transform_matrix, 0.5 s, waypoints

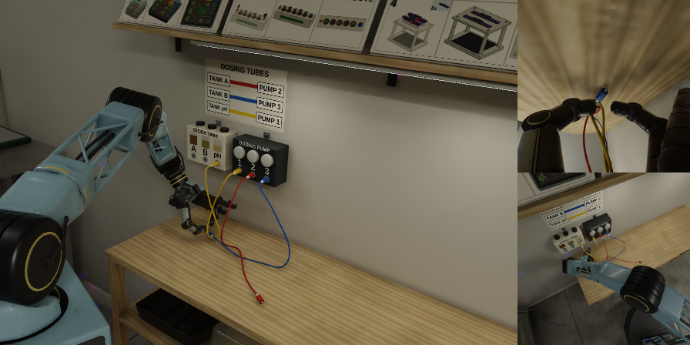R 728 495 854, 29 -55 -79, 94 32 12, 21, tips 0 -24 158, 30 123 159, 0 21 161, -30 125 157. Base. Camera -18 -726 1632, 57 73 -37, 80 -60 5
matrix: -0.185 0.939 0.289 0.728 0.774 0.321 -0.546 0.495 -0.606 0.122 -0.786 0.854; gripper: 0.021; thumb: 0.000 -0.024 0.158; index: 0.030 0.123 0.159; middle: 0.000 0.021 0.161; ring: -0.030 0.125 0.157
base: 0.000 0.000 0.000

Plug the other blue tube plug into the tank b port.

matrix: -0.050 0.974 0.220 0.733 0.811 0.168 -0.560 0.484 -0.583 0.150 -0.799 0.843; index: 0.030 0.125 0.156
